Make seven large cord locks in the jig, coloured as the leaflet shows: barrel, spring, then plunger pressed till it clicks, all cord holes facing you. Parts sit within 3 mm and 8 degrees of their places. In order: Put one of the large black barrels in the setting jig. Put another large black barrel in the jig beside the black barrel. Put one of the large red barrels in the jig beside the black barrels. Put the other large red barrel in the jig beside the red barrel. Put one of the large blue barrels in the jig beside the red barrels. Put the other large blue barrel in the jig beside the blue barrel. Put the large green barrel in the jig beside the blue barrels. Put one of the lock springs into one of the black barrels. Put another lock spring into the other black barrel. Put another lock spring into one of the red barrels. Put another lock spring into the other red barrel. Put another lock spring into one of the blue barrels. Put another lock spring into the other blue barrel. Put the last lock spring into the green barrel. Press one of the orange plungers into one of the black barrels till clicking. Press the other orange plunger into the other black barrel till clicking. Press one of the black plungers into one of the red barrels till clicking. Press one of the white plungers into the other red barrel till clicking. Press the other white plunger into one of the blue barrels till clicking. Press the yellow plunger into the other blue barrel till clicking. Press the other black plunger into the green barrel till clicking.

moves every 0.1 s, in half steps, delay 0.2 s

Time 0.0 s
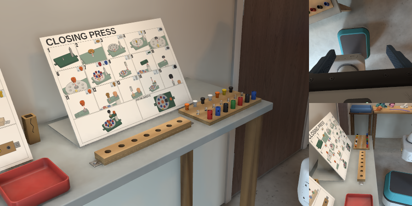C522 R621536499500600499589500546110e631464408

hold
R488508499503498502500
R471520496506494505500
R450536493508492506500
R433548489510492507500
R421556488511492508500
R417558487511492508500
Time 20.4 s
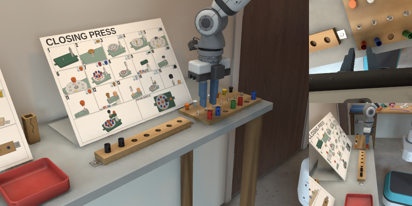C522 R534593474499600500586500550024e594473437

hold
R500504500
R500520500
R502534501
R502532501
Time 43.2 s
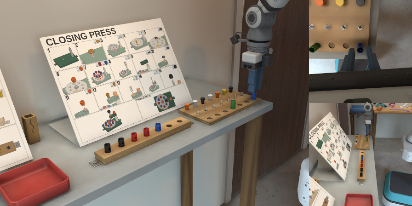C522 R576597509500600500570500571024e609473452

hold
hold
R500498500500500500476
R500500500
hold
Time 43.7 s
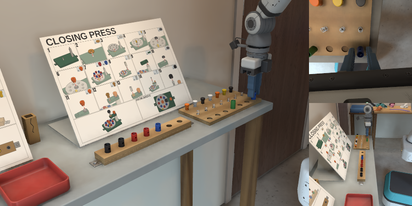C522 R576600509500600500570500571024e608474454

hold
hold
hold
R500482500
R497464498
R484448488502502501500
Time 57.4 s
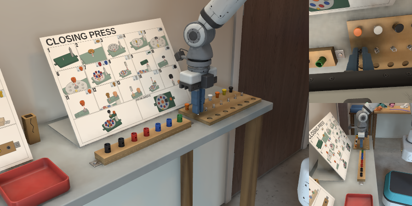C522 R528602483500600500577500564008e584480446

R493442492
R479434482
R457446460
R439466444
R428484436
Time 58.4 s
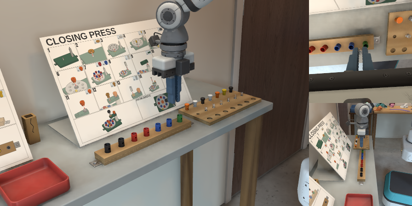C522 R507586465501600501577499564008e580479435

R426500432
R426500432
R425500433
R425502433
R431504435
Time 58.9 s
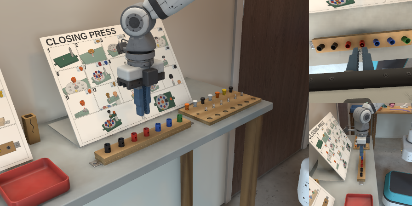C522 R484586445501600501577499564008e564489427

R437508440
R453516457
R469522474
R487516488
hold
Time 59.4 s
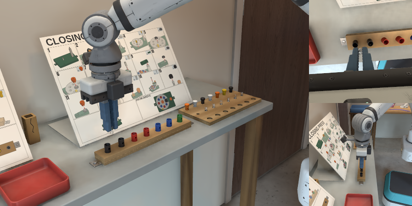C522 R468588431501600501577499564008e555498422

R500500500499500502500
hold
hold
R502506501
R500516503
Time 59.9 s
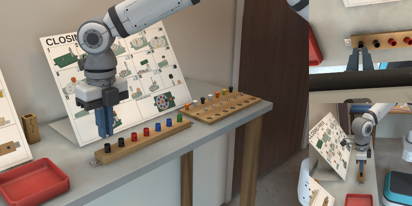C522 R467591429500600500577500564008e553500421

R499518502
R500516500
R500516500
R500514500
R500508500
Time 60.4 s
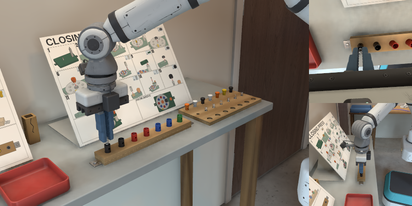C522 R467594429500600500577500564008e552501422

hold
hold
R500500500500500500508
hold
hold
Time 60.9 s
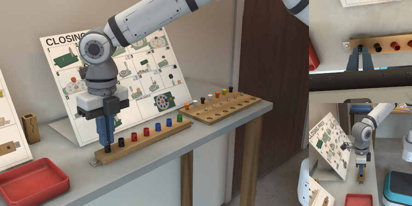C522 R467596429500600500577500564008e552502422

hold
hold
hold
R503486502500500500503
R511472508
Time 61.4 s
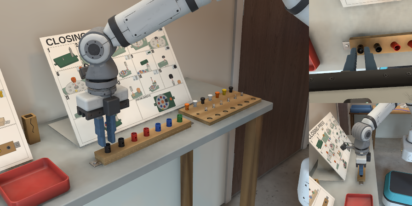C522 R467596429500600500577500564016e552502422

R531474528
R552484547
R567492561
R575496567
R577498568
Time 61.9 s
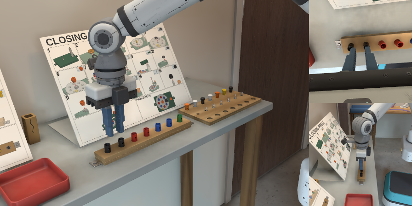C522 R473592435500600500577500564019e557496424

R577498568
R577500571
R577500571
R578500569
R578500569
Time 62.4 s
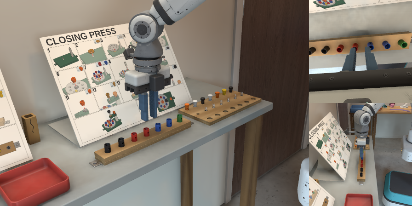C522 R496591455499600500577501564019e573483433

R577498571
R577498571
R577500568
R577502568
R573508565
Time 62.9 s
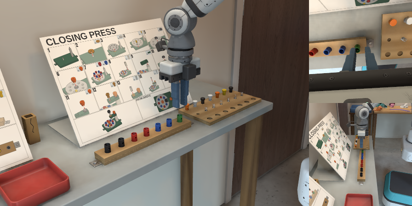C522 R517591474499600499577501564019e585478440

R565514559
R546524542
R525530524
R511520508
R503506502
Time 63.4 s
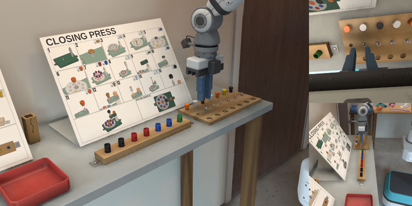C522 R534595489499600499577501564019e590477446

hold
hold
R498512499
R498524499
R498524499
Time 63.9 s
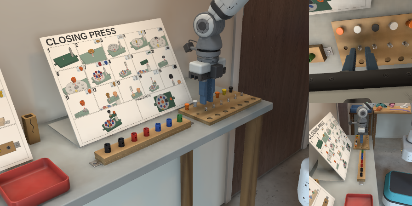C522 R535597489500600500577500564019e590478446

R501516498
R501506498
R500502500
R500500500500500500489
hold
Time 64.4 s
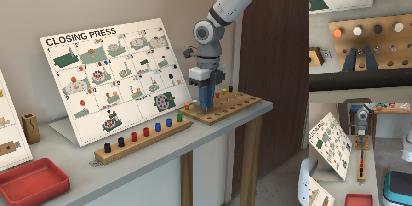C522 R535602489500600500577500564019e588479448

R500500500
hold
R500500500502500501497
hold
hold
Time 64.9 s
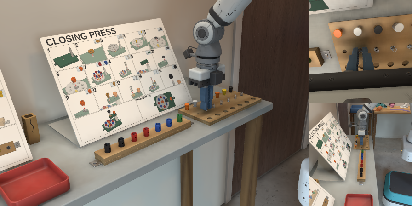C522 R534602489500600500577500564008e588479448

hold
R500480500
R498458499
R488438489
R474432475
